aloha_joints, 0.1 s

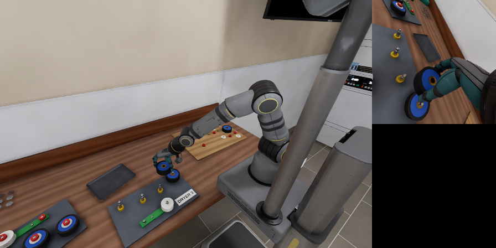R joints -85 24 -35 117 11 8 9, 351 362 950, 0 0 -100, 80 60 0, 66, tips 12 -1 105, 18 77 106, 3 78 105. Torso joints 586. Base. Camera -183 633 1540, 69 -51 -51, -58 -81 3
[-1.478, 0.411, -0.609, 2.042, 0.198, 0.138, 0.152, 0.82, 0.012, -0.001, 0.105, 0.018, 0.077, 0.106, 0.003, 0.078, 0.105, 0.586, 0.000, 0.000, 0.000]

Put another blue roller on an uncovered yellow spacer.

[-1.592, 0.477, -0.642, 1.990, 0.204, 0.156, 0.221, 0.64, 0.013, 0.012, 0.106, 0.018, 0.068, 0.106, 0.004, 0.072, 0.105, 0.586, 0.000, 0.000, 0.000]
